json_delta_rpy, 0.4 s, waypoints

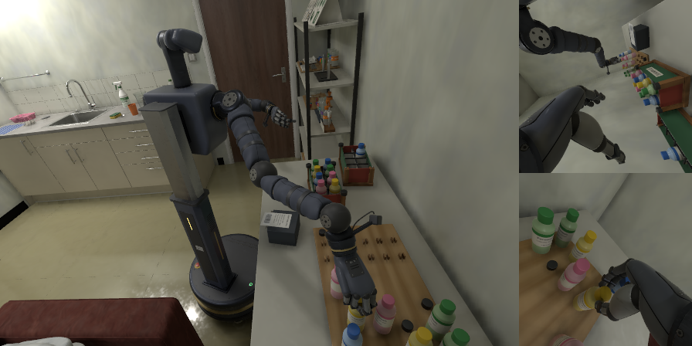R -369 -768 937, 0 0 -100, -78 -63 0, 23, tips 15 27 125, 24 65 126, 6 64 126, -10 40 66, -21 39 59. L 387 -332 1074, -4 -96 -28, 98 1 -18, 96, tips 15 12 123, 21 -106 124, 4 -106 125, -13 -107 122, -28 -104 102. Base. Camera -756 -765 1572, 73 42 -54, 42 -90 -13

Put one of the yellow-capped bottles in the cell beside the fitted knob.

{"right": {"position": {"x": -0.1, "y": -0.1, "z": 0.2}, "rotation": {"roll": 0.0, "pitch": 0.0, "yaw": 0.5}, "grip": 0.06, "thumb": {"thumb_x": 1.2, "thumb_y": 14.3, "thumb_z": -4.4}, "index": {"index_x": -1.0, "index_y": -7.0, "index_z": -2.0}, "middle": {"middle_x": 0.1, "middle_y": -6.1, "middle_z": -2.7}, "ring": {"ring_x": -1.0, "ring_y": 0.0, "ring_z": -5.1}, "little": {"little_x": 0.8, "little_y": 1.0, "little_z": -4.4}}, "left": {"position": {"x": 0.1, "y": 0.2, "z": 0.3}}}
